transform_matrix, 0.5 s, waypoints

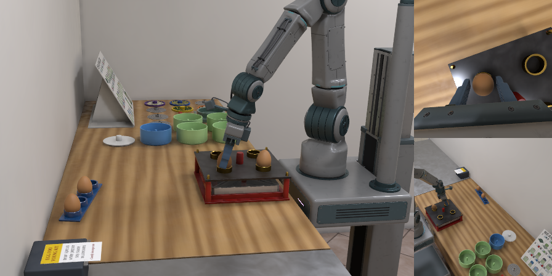R 397 94 108, 25 -7 -97, -26 -97 0, 52. Base. Camera 672 1470 609, -15 -94 -30, -99 15 2
matrix: 0.934 -0.255 0.250 0.397 -0.246 -0.967 -0.067 0.094 0.259 0.001 -0.966 0.108; gripper: 0.052
base: 0.000 0.000 0.000

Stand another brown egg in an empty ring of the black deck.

matrix: 0.934 -0.255 0.250 0.402 -0.247 -0.967 -0.067 0.095 0.259 0.001 -0.966 0.153
